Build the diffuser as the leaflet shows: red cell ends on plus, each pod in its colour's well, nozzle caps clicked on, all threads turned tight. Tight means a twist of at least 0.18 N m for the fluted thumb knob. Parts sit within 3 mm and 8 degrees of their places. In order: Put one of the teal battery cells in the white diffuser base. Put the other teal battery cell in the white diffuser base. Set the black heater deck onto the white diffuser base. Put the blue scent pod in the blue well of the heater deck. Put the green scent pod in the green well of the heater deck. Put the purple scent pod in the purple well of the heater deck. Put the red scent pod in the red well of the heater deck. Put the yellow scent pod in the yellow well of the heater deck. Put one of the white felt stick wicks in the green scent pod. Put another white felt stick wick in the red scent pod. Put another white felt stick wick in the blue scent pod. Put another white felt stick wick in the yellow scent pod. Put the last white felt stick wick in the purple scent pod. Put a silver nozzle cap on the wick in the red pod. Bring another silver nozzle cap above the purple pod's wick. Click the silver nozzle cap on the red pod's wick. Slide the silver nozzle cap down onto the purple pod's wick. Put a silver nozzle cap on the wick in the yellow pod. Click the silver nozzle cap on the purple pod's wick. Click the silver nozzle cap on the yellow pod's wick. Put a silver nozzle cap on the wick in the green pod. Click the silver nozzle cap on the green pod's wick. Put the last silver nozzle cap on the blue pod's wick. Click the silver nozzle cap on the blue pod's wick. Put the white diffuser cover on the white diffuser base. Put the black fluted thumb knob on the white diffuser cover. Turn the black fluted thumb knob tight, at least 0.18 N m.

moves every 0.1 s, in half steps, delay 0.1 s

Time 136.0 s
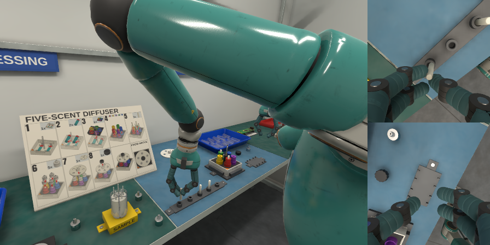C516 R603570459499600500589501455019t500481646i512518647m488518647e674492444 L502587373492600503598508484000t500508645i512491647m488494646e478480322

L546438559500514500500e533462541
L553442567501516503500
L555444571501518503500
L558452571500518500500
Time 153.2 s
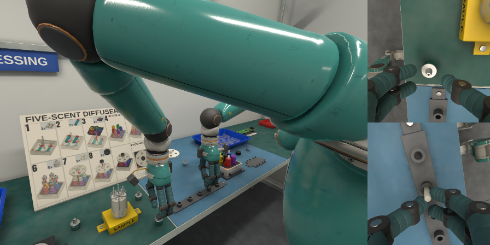C516 R525596392503600494547493412000t500492646i512509647m488506646e586516430 L485594355503600496441505580029t500524645i512478647m488478647e472487302

Rt500505498i500495498m500498499
hold
hold
R500488500m500499500
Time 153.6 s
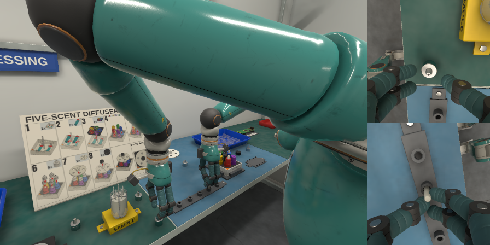C516 R525596392503600494547493412000t500493645i512509647m488505645e586516430 L485594355503600496441505580029t500524645i512478647m488478647e472487302

R502474501t500503499i500496499
R508458510500502500500
R517444522500504500500
R533440539501514498500
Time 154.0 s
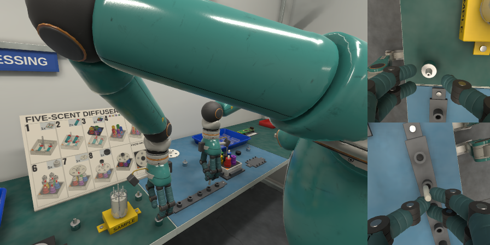C516 R527587395503600493545493411000t500493645i512509647m488505645e589511433 L485594355503600496441505580029t500524645i512478647m488478647e472487302

R545440556501528498500e557450542
R554450568501534498500
R558460573501536498500
R563470576501540498500
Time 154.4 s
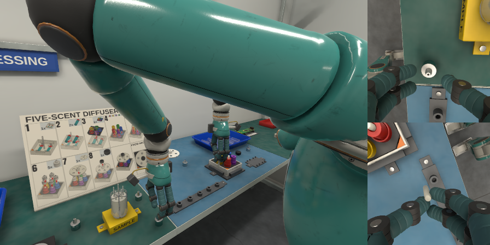C516 R538576409502600494522493403000t500493645i512509647m488505645e603501443 L485594355503600496441505580029t500524645i512478647m488478647e472487302

R563476576501540498500
R564488579502540497500
R562500575502538497500
R550518561501526498500
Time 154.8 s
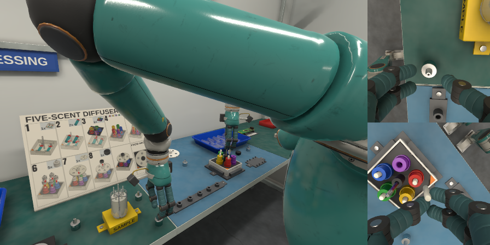C516 R552573426501600494492494400000t500493645i512509647m488505645e622498450 L485594355503600496441505580029t500524645i512478647m488478647e472487302

R535530543501512498500
R519524523501504498500
hold
hold
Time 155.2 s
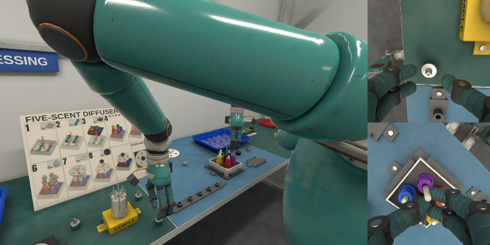C516 R557577432501600495486495401000t500493645i512509647m488505645e627500451 L485594355503600496441505580029t500524645i512478647m488478647e472487302

R500500500500500500500
R500500500
R497502501495500497500
R495506504491500495500
hold
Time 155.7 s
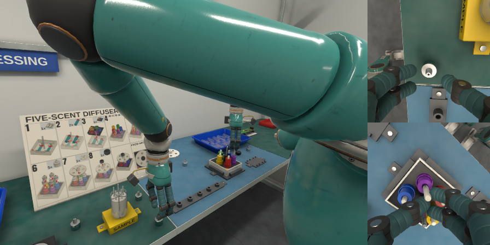C516 R557578433503600491486492401000t500493645i512509647m488505645e626501451 L485594355503600496441505580029t500524645i512478647m488478647e472487302

R497504501
R498508499
R501516498
R500530500
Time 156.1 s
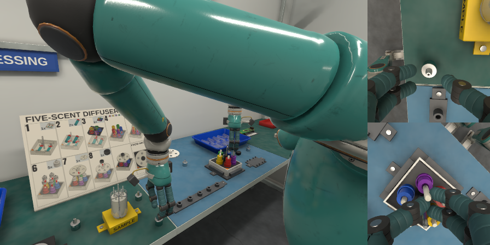C516 R557580432504600491486491401000t500493645i512509647m488505645e625502451 L485594355503600496441505580029t500524645i512478647m488478647e472487302

R500538500
R500526500
R500508500
hold
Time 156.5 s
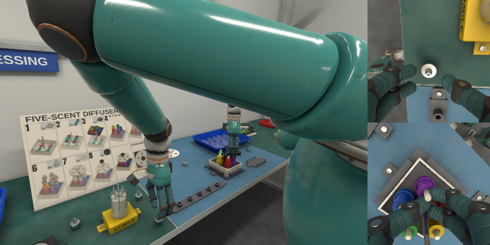C516 R557585433504600491486492401000t500493645i512509647m488505645e624505451 L485594355503600496441505580029t500524645i512478647m488478647e472487302

hold
L500510500
L500518500499500497500
L500526500
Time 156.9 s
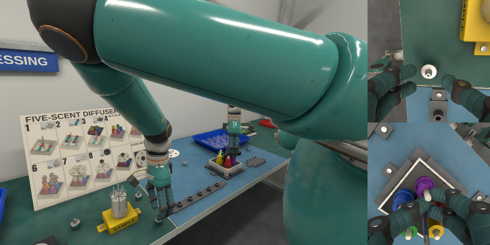C516 R557585433504600491486492401000t500493645i512509647m488505645e624505451 L485596355503600496441505580029t500524645i512478647m488478647e472488302

L500530500t500497500i500504500m500504500
L500528500t500498500i500502500m500502500
L501524498t500494499i500505499m500505499
L500514500t500499500i500501500m500501500
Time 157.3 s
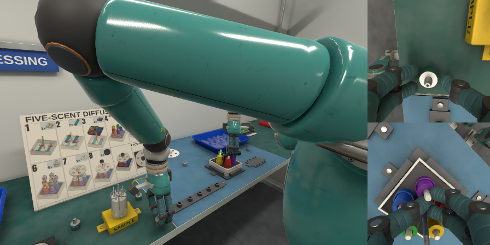C516 R557585433504600491486492401000t500493645i512509647m488505645e624505451 L485601355504600496441506580025t500522645i512480647m488480647e471491304

Lt500495499i500505499m500505499
Lt500500501i500500501m500500501
Lt500498500i500502500m500502500
Lt500499501i500502501m500502501
Lt500496500i500505500m500505500
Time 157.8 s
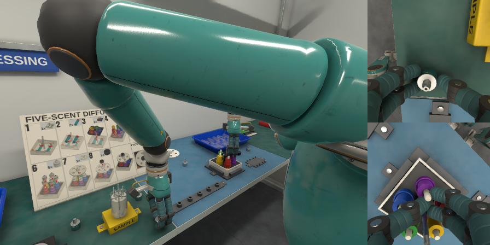C516 R557585433504600491486492401000t500493645i512509647m488505645e624505451 L485602355504600496441506580018t500518645i512483647m488483647e471492305

Li500505500m500505500
Lt500501500i500503500m500501500
Lt500495498i500504498m500504498
Lt500490496i500507497m500507497
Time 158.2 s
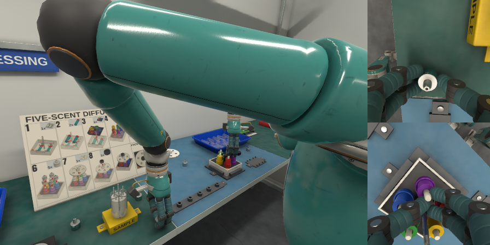C516 R557585433504600491486492401000t500493645i512509647m488505645e624505451 L485602355504600496441506580016t500518646i512486647m488485647e471492305

Lt500485494i500509496m500510496
Lt500487495
hold
hold
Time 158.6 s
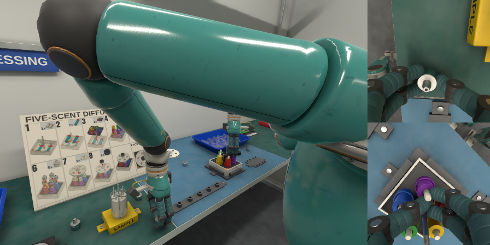C516 R557585433504600491486492401000t500493645i512509647m488505645e624505451 L485602355504600496441506580013t500516645i512487646m488486646e471492305

Rt500502499i500497498m500501500 L508476510t500488495i500509497
Rt500498500i500500499m500504501 L518452520500498500500
Rt500493500i500504499m500508501 L535442538500494500500
Rt500492500i500505500m500508501 L551446555500490500500e513470543
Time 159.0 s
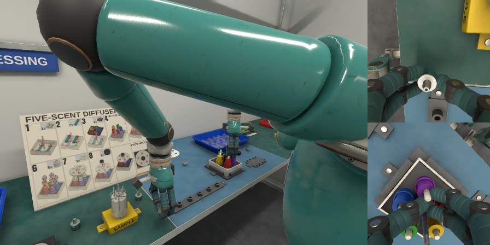C516 R557585432504600491486492401001t500491645i512510646m488508646e624505451 L490594359504600496439505579013t500516645i512487646m488486646e472488306

Rt500493500 L561456565500488500500e518474563
L565464570500488500500
L565470570500488500500
R500498500t500500501m500501500 L567476571500488500500
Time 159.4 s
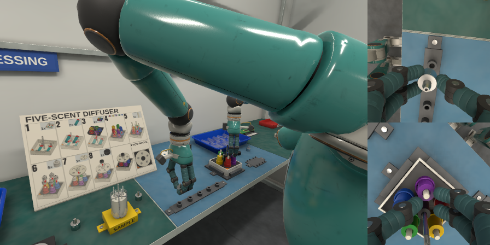C516 R557585433504600491486492401012t500484645i512514647m488513647e624505451 L503585374504600497432505573013t500516645i512487646m488486646e477483321

R500480500t500501500 L567478574501486498500
R502464504t500496500i500505500m500505500 L568482572501486498500e537494574
R517460522499504502500t500492500i500509500m500509500 L568484572501488498500e543494576
R532464543499510502500i500508500 L568486572500488500500
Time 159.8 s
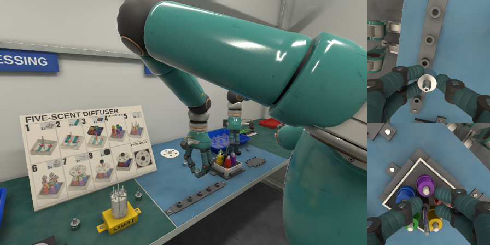C516 R558579435503600491485491402019t500481646i512518647m488517647e628502451 L518581391505600497425506566013t500516645i512487646m488486646e485482338

R548482563502516501500e558480505 L568488572500486500500
R556502577502522501500e563488504 L567488574503486499500
R559514580501526503500 L567490574503488499500
R560522579501526503500 L567494574500488500500
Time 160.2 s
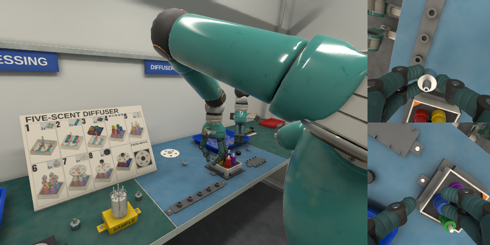C516 R570578450500600491469491405029t500476646i512523647m488522647e641500452 L534579407505600498419505558013t500516645i512487646m488486646e496484353

R560522579502524501500 L567496574500486500500
R558524578503524502500 L568498572503486499500
R556528577503524502500 L558504562503490499500
R558530578502524501500 L547508550
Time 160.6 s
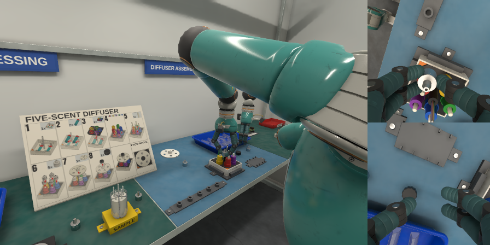C516 R583584468497600493452492413029t500476646i512523647m488523647e652502452 L548578423506600499414506550013t500516645i512487646m488486646e510488365

R558530578502524501500 L525508527500498500500
R556530574503524502500 L506502509
R549528565504518500500
R539522552503510499500
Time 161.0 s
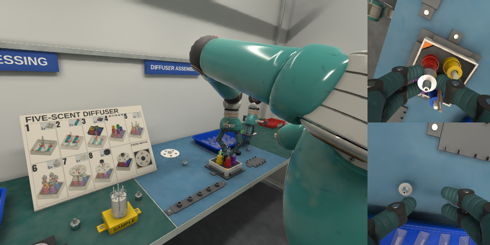C516 R595590484495600495438493422029t500476646i512523647m488523647e658506451 L551579426506600499413506549013t500516645i512487646m488486646e513491368

R522512530
R505504510500502500500
R499500502 L500500500
hold
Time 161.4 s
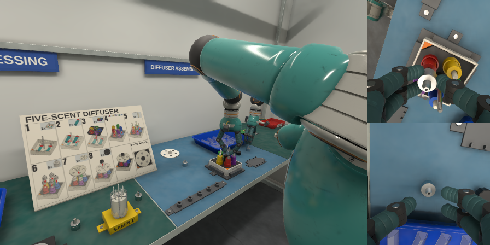C516 R597592488495600495436493423029t500476646i512523647m488523647e658507451 L551579426506600499413506549013t500516645i512487646m488486646e513491368

hold
L500504500
L499508502501500498500
L499512502
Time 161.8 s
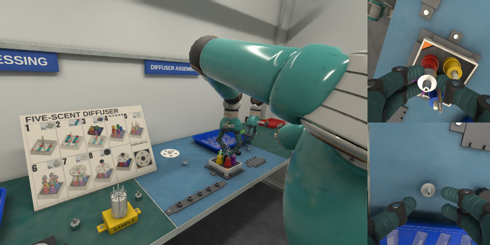C516 R597592488495600495437493423029t500476646i512523647m488523647e658507451 L551580426506600499413506549013t500516645i512487646m488486646e513491368

L500516500
L501518498
L500518500
L500510500
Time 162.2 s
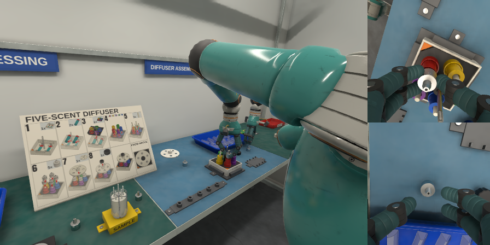C516 R597592488495600495437493423029t500476646i512523647m488523647e658507451 L551584426507600499413506549013t500516645i512487646m488486646e513494369

L500504500
hold
hold
R501510498 Lt500491497i500506498m500508497
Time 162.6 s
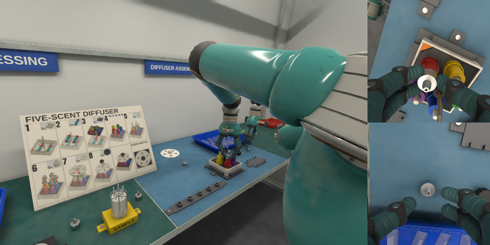C516 R597592488495600495437493423029t500476646i512523647m488523647e658507451 L551584426507600499413506549013t500516645i512487646m488486646e513494369

R500520496 Lt500497499i500502499m500503499
R499532497 Lt500501500i500499500m500499500
R500538500t500504500i500496500m500496500 Lt500502500i500498500m500498500
R500538500t500504499i500497499m500497499e490512501 Lt500503500i500497500m500497500
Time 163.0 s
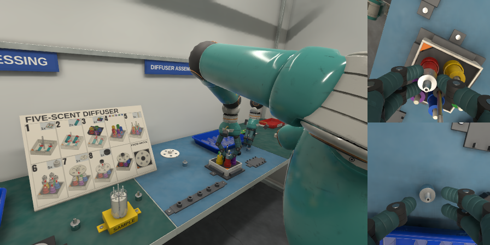C516 R597598488495600495437493423028t500477646i512522647m488522647e657510452 L551584426507600499413506549016t500518645i512485647m488484647e513494369

R500532500t500503500i500497500m500497500 Lt500504500i500496500m500496500
R500518500t500504499i500497499m500497499
Rt500508498i500494499m500494499 Lt500501500i500496500m500497500
Rt500502500i500499500m500499500 Lt500501500
